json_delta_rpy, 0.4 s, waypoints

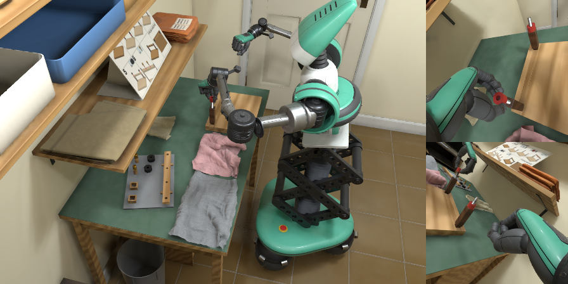R 477 -417 163, 31 41 -86, 53 68 51, 0, tips 35 65 102, 20 42 64, 5 40 64, -10 38 59, -22 37 55. L 504 6 181, -6 -3 -100, -70 71 2, 19, tips 16 -29 124, 24 -62 126, 6 -63 125, -10 -43 57, -21 -41 52. Base. Camera 133 1469 1286, 18 -72 -67, -97 -25 0

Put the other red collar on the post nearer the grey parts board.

{"right": {"position": {"x": 0.6, "y": 0.1, "z": 0.0}, "rotation": {"roll": -0.1, "pitch": -0.3, "yaw": -0.6}, "thumb": {"thumb_x": -0.2, "thumb_y": 0.2, "thumb_z": 0.8}, "index": {"index_x": 0.0, "index_y": 0.0, "index_z": -0.1}, "middle": {"middle_x": 0.0, "middle_y": 0.0, "middle_z": 0.8}, "ring": {"ring_x": 0.2, "ring_y": -0.6, "ring_z": 0.1}, "little": {"little_x": 0.5, "little_y": -0.2, "little_z": 0.2}}, "left": {"position": {"x": -0.8, "y": -0.2, "z": -3.4}, "grip": 0.05, "thumb": {"thumb_x": 1.1, "thumb_y": -9.1, "thumb_z": -2.0}, "index": {"index_x": -1.1, "index_y": 5.2, "index_z": -1.4}, "middle": {"middle_x": -0.1, "middle_y": 2.2, "middle_z": -0.9}, "ring": {"ring_x": 0.0, "ring_y": 0.0, "ring_z": -1.0}, "little": {"little_x": -0.1, "little_y": 0.1, "little_z": 0.6}}, "base": {"forward": 0.0, "left": 0.1, "turn_left": 0.0}}
